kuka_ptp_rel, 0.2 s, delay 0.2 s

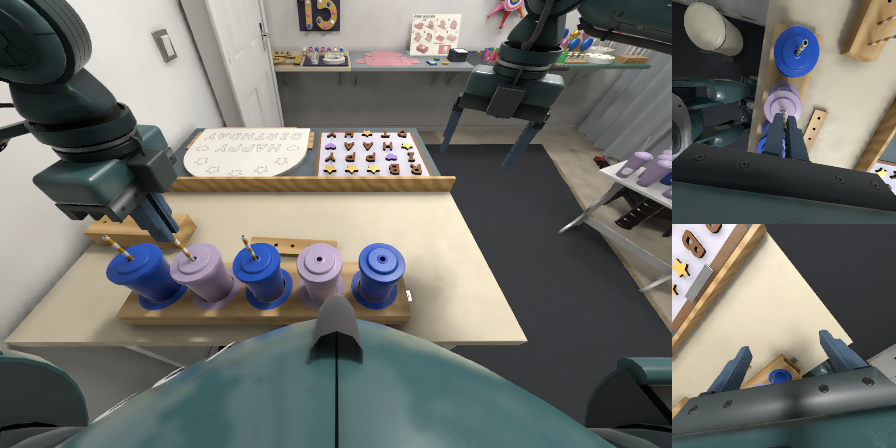R joints 119 48 -103 94 -70 97 -105, 470 -248 1084, 1 1 -100, -50 -87 -1, 94. L joints 139 59 -117 131 119 -92 156, 306 234 1064, -3 7 -100, 100 1 -3, 6. Torso joints 370. Base. Head 0 48. Camera 108 0 1296, 67 0 -74, 0 -100 0

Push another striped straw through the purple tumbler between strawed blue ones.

L: PTP_REL {A1 -0.72, A2 0.05, A3 -0.38, A4 0.40, A5 -0.93, A6 0.66, A7 0.27}
L: GRIP(7.6)
